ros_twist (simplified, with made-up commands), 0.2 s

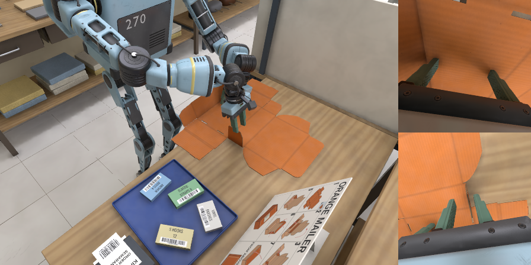R 595 -5 883, 23 6 -97, 2 -100 -6, 36. L 452 144 797, 0 -27 -96, 100 -1 0, 99. Base. Camera 965 -615 1582, -47 50 -73, 72 69 0

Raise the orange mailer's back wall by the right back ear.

right_twist: {linear: {x: 0.025, y: -0.003, z: -0.086}, angular: {x: -0.21, y: 0.09, z: -0.03}}
right_gripper: {position: 0.036}
left_twist: {linear: {x: 0.000, y: 0.000, z: 0.000}, angular: {x: 0.00, y: 0.00, z: 0.00}}
left_gripper: {position: 0.100}
cmd_vel: {linear: {x: 0.000, y: 0.000}, angular: {z: 0.00}}
